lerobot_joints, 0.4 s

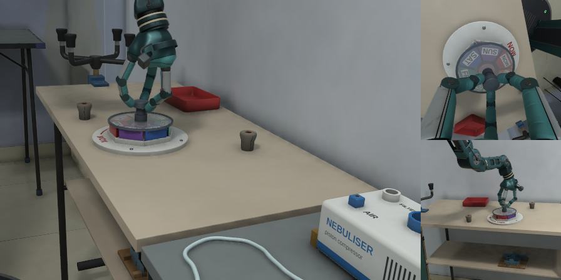R joints -30 24 61 -17 -66 -134, 459 211 86, -25 6 -97, -95 19 26, 27, tips 0 -22 151, 19 11 152, -19 11 151. Torso joints 812. Base. Camera 968 -665 338, -35 88 -31, 92 39 5
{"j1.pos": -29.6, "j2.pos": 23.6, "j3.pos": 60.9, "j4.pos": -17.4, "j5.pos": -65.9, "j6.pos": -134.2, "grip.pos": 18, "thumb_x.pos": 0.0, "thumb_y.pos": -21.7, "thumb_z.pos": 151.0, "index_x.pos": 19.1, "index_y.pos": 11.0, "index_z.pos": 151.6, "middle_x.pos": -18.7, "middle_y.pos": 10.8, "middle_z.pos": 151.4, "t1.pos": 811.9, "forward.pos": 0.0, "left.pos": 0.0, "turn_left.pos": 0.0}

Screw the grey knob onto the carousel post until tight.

{"j1.pos": -30.1, "j2.pos": 25.0, "j3.pos": 58.5, "j4.pos": -25.1, "j5.pos": -86.0, "j6.pos": -83.1, "grip.pos": 8, "thumb_x.pos": 0.0, "thumb_y.pos": 2.2, "thumb_z.pos": 138.0, "index_x.pos": -11.9, "index_y.pos": -6.9, "index_z.pos": 129.7, "middle_x.pos": 12.1, "middle_y.pos": -7.1, "middle_z.pos": 129.5, "t1.pos": 812.1, "forward.pos": 0.1, "left.pos": 0.0, "turn_left.pos": 0.0}
